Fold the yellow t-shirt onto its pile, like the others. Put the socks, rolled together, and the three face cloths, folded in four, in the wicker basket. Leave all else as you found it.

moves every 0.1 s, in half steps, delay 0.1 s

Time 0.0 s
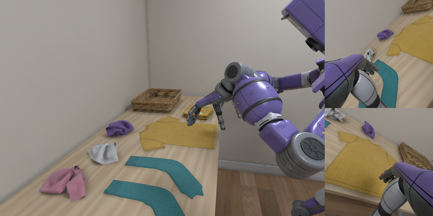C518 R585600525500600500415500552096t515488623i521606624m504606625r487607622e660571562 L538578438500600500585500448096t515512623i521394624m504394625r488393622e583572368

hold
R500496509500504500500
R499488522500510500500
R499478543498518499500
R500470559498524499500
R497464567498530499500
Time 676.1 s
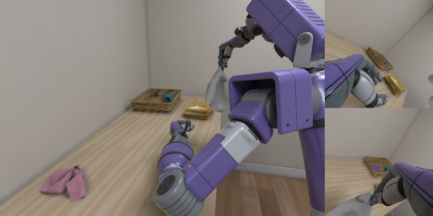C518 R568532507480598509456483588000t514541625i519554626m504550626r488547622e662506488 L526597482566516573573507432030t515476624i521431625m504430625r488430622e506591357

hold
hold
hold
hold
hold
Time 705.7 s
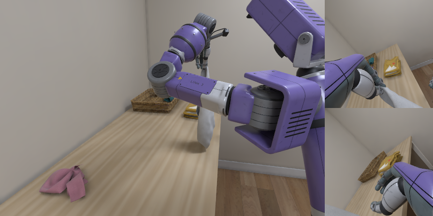C518 R587597515402518513513500599027t515526624i521568626m504568625r487568621e702581470 L546532503506598517496517402000t512457624i522452625m504451626r487453622e500533427

hold
hold
hold
hold
hold
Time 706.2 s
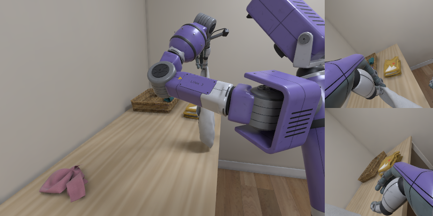C518 R587597515402518513513500599027t515526624i521568626m504568625r487568621e702581470 L546532503506598517496517402000t512457624i522452625m504451626r487453622e500533427

hold
hold
hold
hold
hold
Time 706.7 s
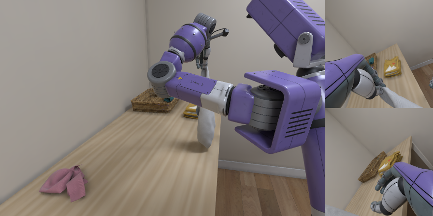C518 R587597515402518513513500599027t515526624i521568626m504568625r487568621e702581470 L546532503506598517496517402000t512457624i522452625m504451626r487453622e500533427

hold
hold
hold
hold
hold
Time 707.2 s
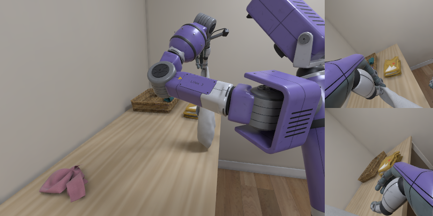C518 R587597515402518513513500599027t515526624i521568626m504568625r487568621e702581470 L546532503506598517496517402000t512457624i522452625m504451626r487453622e500533427

hold
hold
hold
hold
hold
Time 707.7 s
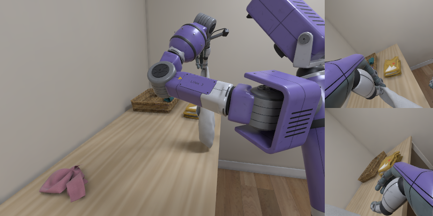C518 R587597515402518513513500599027t515526624i521568626m504568625r487568621e702581470 L546532503506598517496517402000t512457624i522452625m504451626r487453622e500533427

hold
hold
hold
hold
hold
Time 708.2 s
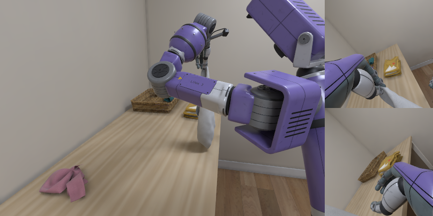C518 R587597515402518513513500599027t515526624i521568626m504568625r487568621e702581470 L546532503506598517496517402000t512457624i522452625m504451626r487453622e500533427

hold
hold
hold
hold
hold
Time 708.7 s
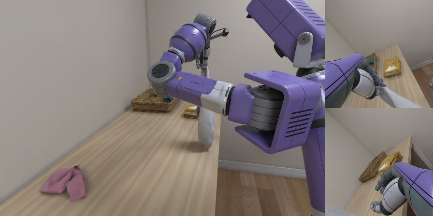C518 R587597515402518513513500599027t515526624i521568626m504568625r487568621e702581470 L546532503506598517496517402000t512457624i522452625m504451626r487453622e500533427

hold
hold
hold
hold
hold
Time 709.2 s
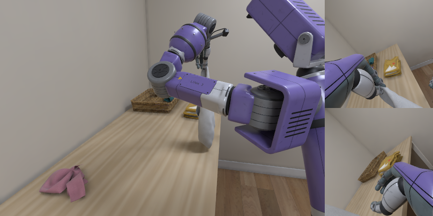C518 R587597515402518513513500599027t515526624i521568626m504568625r487568621e702581470 L546532503506598517496517402000t512457624i522452625m504451626r487453622e500533427

hold
hold
hold
R499498502499498502500 L500500500503506504500
R501498503499496502500 L503502499506514506500
R502498505500494500500e506502494 L503502499510524510500
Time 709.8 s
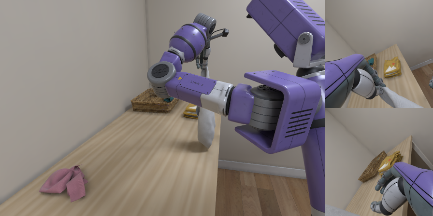C518 R587597515402517512512500599027t515526624i521568626m504568625r487568621e702581470 L546532503505598518493518402000t512457624i522452625m504451626r487453622e499533427

R502498505502492501500e505504491 L503502499511530513500
R501498507500490500500e504502493 L503502499513532514500
R501498507500490500500 L503504499513532514500
R501498507499490502500 L504504500510532515500
R501496507499492502500 L504502502510532515500
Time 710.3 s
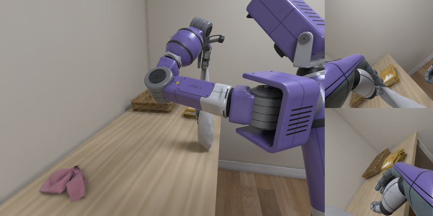C518 R587596516402517504505500600027t515526624i521568626m504568625r487568621e703581468 L547533503500596528465526410000t512457624i522452625m504451626r487453622e497537424

R501496507500490500500e501502498 L504502502510534515500
R501496507500490500500 L503504499510534515500e495506493
R501498507501490503500 L503502499509534516500
R501496507501490503500 L503500499509534516500
R501498507500490500500 L504502500507534515500
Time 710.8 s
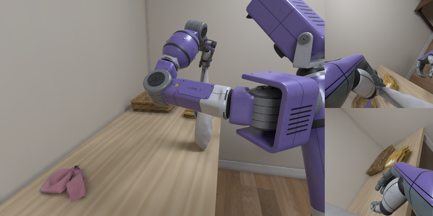C518 R587595518401516496496500600027t515526624i521568626m504568625r487568621e704581468 L548533503496593537436526428000t512457624i522452625m504450626r487453622e496539423

R500496509500490500500e499498502 L504502500507532517500
R500498509500490500500e497502501 L504500500507532517500
R501498507499488502500 L504500500507532517500
R500496509500488500500 L504502502506532519500
R500496509500490500500 L504502500507534520500
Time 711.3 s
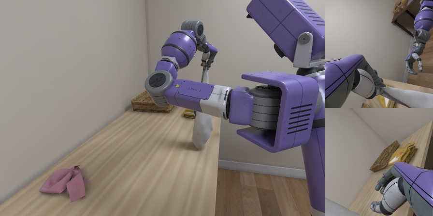C518 R587594519402515486486500599027t515526624i521568626m504568625r487568621e703581469 L549534504494589545415519451000t512456623i522453625m504450626r487453622e498540425

R500498509500490500500 L504500500507534520500
R501498507499490502500 L504500500506532519500
R501498507499490502500 L504500502506532519500
R501496507500490500500 L504500500507532520500
R501496507500490500500 L504500500507530520500
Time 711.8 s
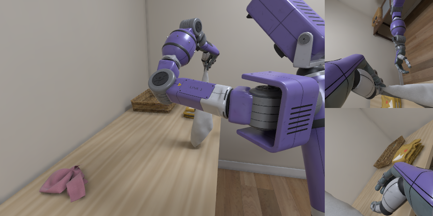C518 R587594521404514477477500597027t515526624i521568626m504568625r487568621e702578471 L550534504493585552402505479000t512456623i522453625m504450626r487453622e500540429

R501496507502490501500 L503500499505530521500
R500498504502492501500e496488511 L503500499504526518500
R500500504500494500500e497488510 L502500501502518513500
Re499492506
hold
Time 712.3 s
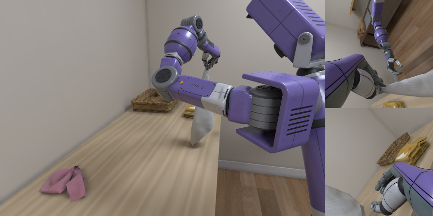C518 R587593522406514470470500595027t515526624i521568626m504568625r487568621e701576474 L550534504493582557400490501000t511456623i522453625m504449626r487453622e503538432

L500500500500500500500
hold
R500500500
hold
hold
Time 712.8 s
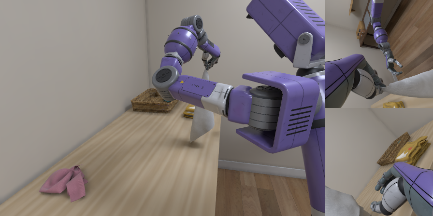C518 R587593522406514470470500595027t515526624i521568626m504568625r487568621e701576474 L550534504493582557400490501000t511456623i522453625m504449626r487453622e503538433

hold
hold
hold
hold
hold
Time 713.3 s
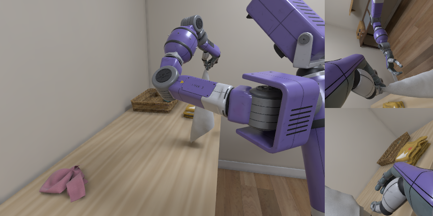C518 R587593522406514470470500595027t515526624i521568626m504568625r487568621e701575474 L550534504493582557400490501000t511456623i522453625m504449626r487453622e503538433

hold
hold
hold
hold
hold
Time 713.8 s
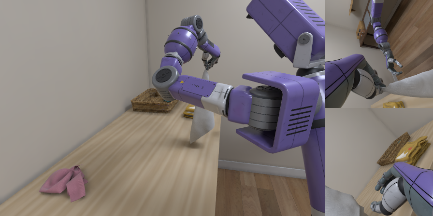C518 R587593522406514470470500595027t515526624i521568626m504568625r487568621e701575474 L550534504493582557400490501000t511456623i522453625m504449626r487453622e503538433

hold
hold
hold
hold
hold
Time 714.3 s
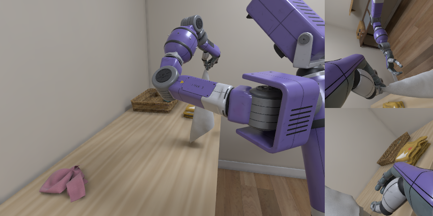C518 R587593522406514470470500595027t515526624i521568626m504568625r487568621e701575474 L550534504493582557400490501000t511456623i522453625m504449626r487453622e503538433

hold
hold
hold
hold
hold
hold
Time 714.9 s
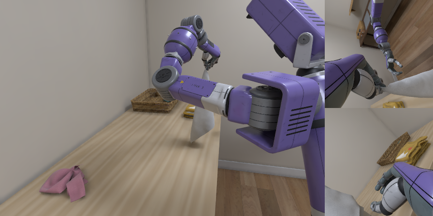C518 R587593522406514470470500595027t515526624i521568626m504568625r487568621e701575474 L550534504493582557400490501000t511456623i522453625m504449626r487453622e503538433

hold
hold
hold
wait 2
L503500499502506505500
L503502499501512510500
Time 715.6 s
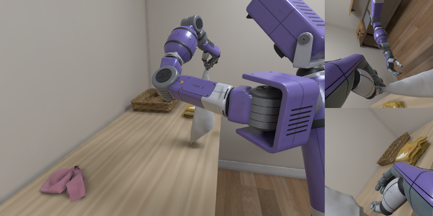C518 R587593522406514470470500595027t515526624i521568626m504568625r487568621e701575474 L550534504493582557400490501000t511456623i522453625m504449626r487453622e503538433

L503502499503520515500
L502500501504524518500
L504500502505526521500
L504500500504526523500
L504500500504526523500e511480508
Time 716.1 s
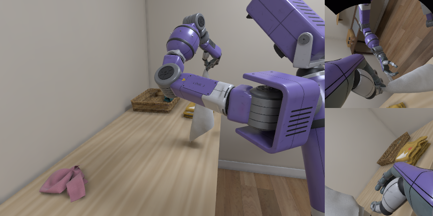C518 R587593522406514470470500595027t515526624i521568626m504568625r487568621e701575474 L551534505492579561404477518000t511456623i522453625m504449627r487453622e506536435

L504500500504526523500
L504500500502526522500
L504500502502526522500
L504500502501526523500
L504500502501526523500e513476505
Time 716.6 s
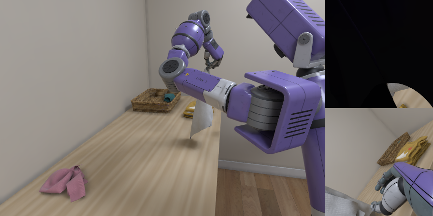C518 R587593522406514470470500595027t515526624i521568626m504568625r487568621e701575474 L552534505492576565418458538000t511455623i522453624m504449627r487453622e510531438

L504500500501526523500e510466499
L504500500499524522500e511462497
L504500502499524522500e513464498
L504498502499526522500e517464502
L504500502498526524500e515464497
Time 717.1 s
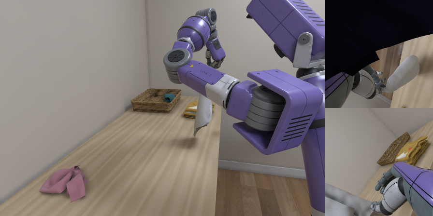C518 R587593522406514470470500595027t515526624i521568626m504568625r487568621e701576474 L553534505491574567439443555000t511455623i522454624m504449627r487453622e513523439

L504500500498524524500e517464498
L504500500499524522500e517464498
L504500502499524522500e516466495
L504500502499524522500e516468495
L504500500500526525500
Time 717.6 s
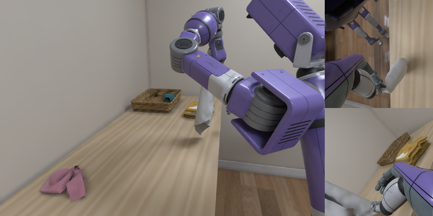C518 R587593522406514470470500595027t515526624i521568626m504568625r487568621e701575474 L554534506491573568466434567000t511455623i522454624m504448627r487453622e517514438

L504500500500526525500
L503500499500524525500
L502500501500518521500e513484501
L502500501499512513500
L502500501501508507500
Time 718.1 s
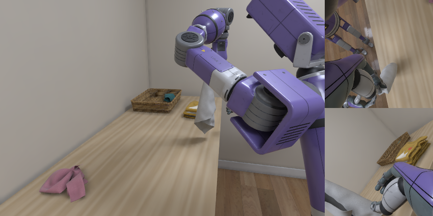C518 R587593523406514470470500595027t515526624i521568626m504568625r487568621e701575474 L555534506491571570495430571000t511454623i522454624m504448627r487453622e521509438

hold
L500500500500500500500
hold
hold
hold
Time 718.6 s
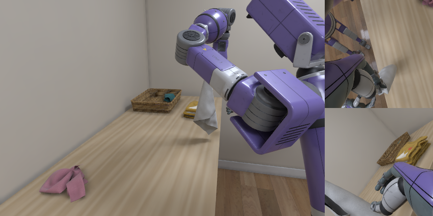C518 R587593522406514470470500595027t515526624i521568626m504568625r487568621e701575474 L555534506491571570500430571000t511454623i522455624m504448627r487453622e522509438

hold
hold
hold
hold
hold
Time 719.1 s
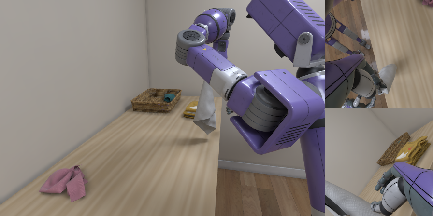C518 R587593522406514470470500595027t515526624i521568626m504568625r487568621e701575474 L555534506491571570499430571000t511454623i522455624m504448627r487453622e522509438

hold
hold
hold
hold
hold
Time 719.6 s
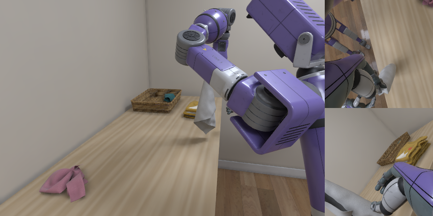C518 R587593522406514470470500595027t515526624i521568626m504568625r487568621e701575474 L555534506491571570499430571000t511454623i522455624m504448627r487453622e522509438

hold
hold
hold
R496496495t500501500i500499500r500497500
R489492492499496502500t500507499i500496499m500498500
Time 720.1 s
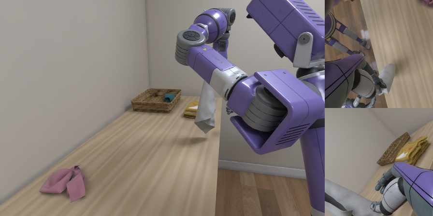C518 R587593522406514470470500595027t515526624i521568626m504568625r487568621e701575474 L555534506491571570499430571000t511454623i522455624m504448627r487453622e522509438

R481486485499494502500t500502500i500497500r500499500
R477484480499492502500t500504499i500497499r500499500
R473480478499492502500t501511497i500494498m500497499e491484516
R473480478499492502500t500501500i500499500m500499500e489486517
R475482479499492502500t500505499i500497500m500498499e487488516
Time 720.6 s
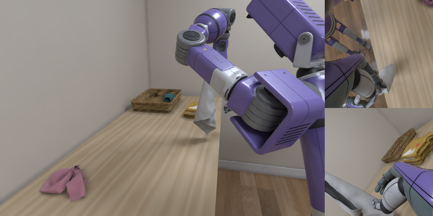C518 R582589518407512465464500593013t516535622i521561624m504565625r487565621e699574477 L555534506491571570499430571000t511454623i522455624m504448627r487453622e522509438

R476482478501492503500t499493502i500503501m500500501
R480484482501492503500
R484490487499494502500i500503501
R492494493
hold
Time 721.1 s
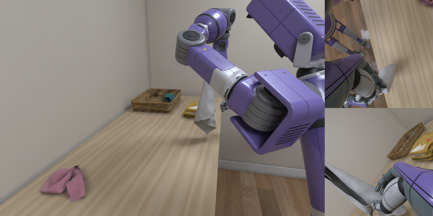C518 R576585513409510459459500591020t515529624i521564625m504564626r487565621e697572480 L555534506491571570499430571000t511454623i522455624m504448627r487453622e522509438

R500500500
hold
hold
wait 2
R498496499
R496490495500502500500
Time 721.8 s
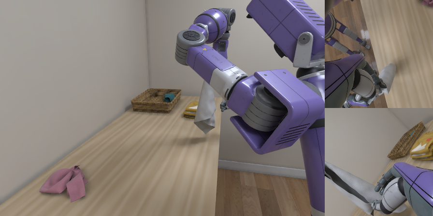C518 R576585513409510459459500591020t515529624i521564626m504564626r487565621e696572480 L555534506491571570499430571000t511454623i522455624m504448627r487453622e521509439

R492484493499502502500
R489480492499504502500
R487480491499504502500
R487480491499504502500
R485482490
